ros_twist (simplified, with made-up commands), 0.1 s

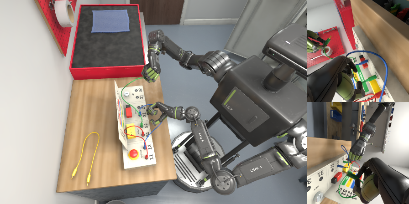R 299 -413 187, 79 3 -61, 1 100 6, 0, tips 18 37 106, 19 55 108, 7 45 63, -10 42 56, -22 42 51. L 377 -260 100, 91 -16 -39, 18 98 2, 15, tips 17 -26 106, 17 -68 108, 6 -44 74, -10 -40 66, -21 -39 59. Base. Camera 622 57 901, -34 -40 -85, -82 57 6

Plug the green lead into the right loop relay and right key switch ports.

right_twist: {linear: {x: 0.089, y: -0.138, z: -0.021}, angular: {x: -0.14, y: -0.59, z: -0.63}}
right_gripper: {position: 0.000}
right_thumb: {thumb_x: 0.000, thumb_y: 0.000, thumb_z: 0.000}
right_index: {index_x: 0.000, index_y: 0.000, index_z: 0.000}
right_middle: {middle_x: 0.000, middle_y: 0.000, middle_z: 0.000}
right_ring: {ring_x: 0.000, ring_y: 0.000, ring_z: 0.000}
right_little: {little_x: 0.000, little_y: 0.000, little_z: 0.000}
left_twist: {linear: {x: 0.000, y: 0.000, z: 0.000}, angular: {x: 0.00, y: 0.00, z: 0.00}}
left_gripper: {position: 0.015}
left_thumb: {thumb_x: 0.000, thumb_y: 0.000, thumb_z: 0.000}
left_index: {index_x: 0.000, index_y: 0.000, index_z: 0.000}
left_middle: {middle_x: 0.000, middle_y: 0.000, middle_z: 0.000}
left_ring: {ring_x: 0.000, ring_y: 0.000, ring_z: 0.000}
left_little: {little_x: 0.000, little_y: 0.000, little_z: 0.000}
cmd_vel: {linear: {x: 0.000, y: 0.000}, angular: {z: 0.00}}
